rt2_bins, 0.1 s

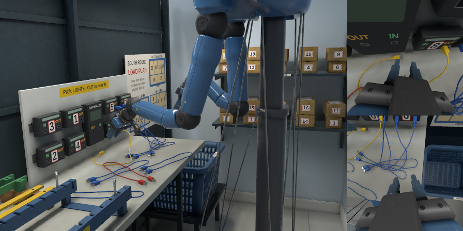R 399 -300 186, 49 13 -86, 25 -97 0, 34. L 628 -9 101, 67 -22 -71, -30 -95 2, 30. Base. Camera -189 1410 495, 33 -93 -19, -94 -33 -3

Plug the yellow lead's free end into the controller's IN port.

0 128 128 128 128 128 128 163 128 145 124 127 127 119 174 128 128 128
